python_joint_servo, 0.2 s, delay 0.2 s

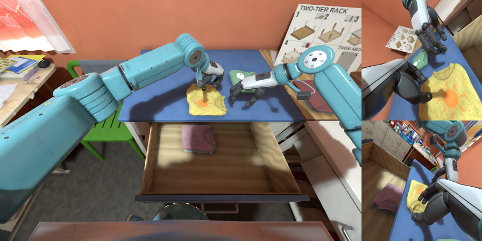R joints 57 48 -32 96 90 -79 -41, 537 -236 876, 3 9 -100, 33 94 9, 37, tips 15 21 124, 21 73 126, 4 73 126. L joints 88 -2 -74 61 63 -55 -6, 622 -123 881, 20 0 -98, -43 90 -8, 37, tips 15 -21 124, 21 -73 126, 4 -73 125. Torso joints 212. Base. Head 0 55. Camera 182 0 1254, 57 0 -82, 0 -100 0
right.servo_j([0.990, 0.838, -0.556, 1.671, 1.564, -1.378, -0.716])
right.gripper.move(0.037)
right.move_thumb(0.015, 0.021, 0.124)
right.move_index(0.021, 0.073, 0.126)
right.move_middle(0.004, 0.073, 0.126)
left.servo_j([1.535, -0.032, -1.289, 1.071, 1.103, -0.953, -0.109])
left.gripper.move(0.037)
left.move_thumb(0.015, -0.021, 0.124)
left.move_index(0.021, -0.073, 0.126)
left.move_middle(0.004, -0.073, 0.125)
torso.move(0.212)
base.move(0.000, 0.000, 0.000)
head.move(-0.001, 0.959)

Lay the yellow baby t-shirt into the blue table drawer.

right.servo_j([1.056, 0.788, -0.583, 1.532, 1.628, -1.486, -0.916])
left.servo_j([1.585, -0.086, -1.350, 0.925, 1.274, -0.893, -0.316])
head.move(-0.002, 0.958)
